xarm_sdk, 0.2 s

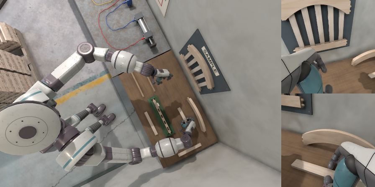R 684 -684 5, 14 40 -90, 95 -33 0, 10, tips 24 35 133, 27 78 136, 8 54 89. L 776 -290 200, -16 -42 -89, -94 35 0, 24, tips 24 -28 133, 25 -89 135, 9 -55 93. Base. Camera 514 -264 1407, 4 4 -100, 68 -73 0
right.set_servo_cartesian([683.6, -684.4, 5.0, 179.7, -25.2, 71.1])
right.set_gripper_position(74)
right.move_thumb(24.5, 35.1, 133.5)
right.move_index(26.6, 77.5, 135.7)
right.move_middle(8.4, 54.2, 88.9)
left.set_servo_cartesian([775.9, -290.0, 200.4, 179.9, -26.5, -110.7])
left.set_gripper_position(168)
left.move_thumb(23.6, -27.8, 133.0)
left.move_index(24.9, -88.8, 134.9)
left.move_middle(8.5, -54.6, 93.0)
base.move(0.0, 0.0, 0.0)

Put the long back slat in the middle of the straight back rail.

right.set_servo_cartesian([681.6, -682.4, 18.5, 179.1, -24.6, 71.8])
right.set_gripper_position(0)
right.move_thumb(24.4, 41.1, 131.4)
right.move_index(27.5, 71.1, 133.1)
right.move_middle(8.4, 54.2, 84.8)
left.set_servo_cartesian([776.2, -290.2, 200.2, 179.9, -26.5, -110.7])
left.set_gripper_position(170)
left.move_thumb(23.7, -28.0, 133.0)
left.move_index(24.4, -88.5, 135.0)
left.move_middle(8.5, -54.6, 93.1)
base.move(0.0, -0.1, 0.0)
